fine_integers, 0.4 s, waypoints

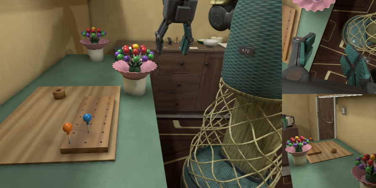R 537 -52 249, -5 -19 -98, -91 41 -3, 70. Camera 917 392 380, -46 -76 -46, -86 51 2
53745,-5197,24911,16190,-25135,1947,6994

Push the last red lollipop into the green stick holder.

done
